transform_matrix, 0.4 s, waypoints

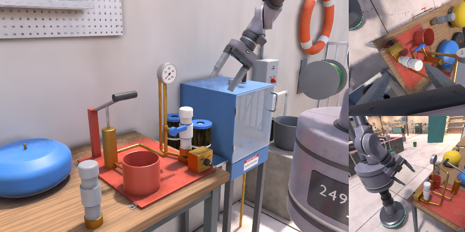R -33 -480 308, 50 -25 -83, 82 -18 55, 90. Camera 774 140 499, -65 -70 -30, -73 68 0
matrix: 0.285 0.818 0.500 -0.033 0.952 -0.180 -0.248 -0.480 -0.113 0.547 -0.830 0.308; gripper: 0.090

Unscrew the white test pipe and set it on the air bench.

matrix: -0.058 0.943 0.327 0.014 0.947 0.155 -0.281 -0.509 -0.316 0.293 -0.902 0.288; gripper: 0.085
